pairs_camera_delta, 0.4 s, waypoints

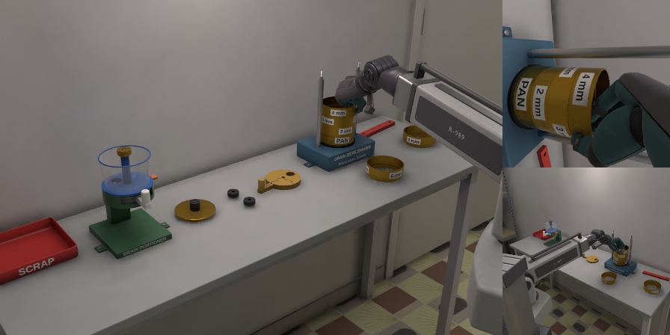R 293 -167 1728, 36 41 84, -87 -20 46, 0, tips 17 40 122, 22 54 121, 4 56 122, -12 68 119, -28 76 108. Camera 765, 0 -90 -44

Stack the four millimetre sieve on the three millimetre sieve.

position x=+0 y=+0 z=+0 rotation rx=+0.0 ry=+0.0 rz=+0.0 grip=+18 thumb thumb_x=-1 thumb_y=-10 thumb_z=+0 index index_x=+0 index_y=+12 index_z=+2 middle middle_x=+0 middle_y=+9 middle_z=+0 ring ring_x=+0 ring_y=+8 ring_z=+0 little little_x=+0 little_y=+8 little_z=-1
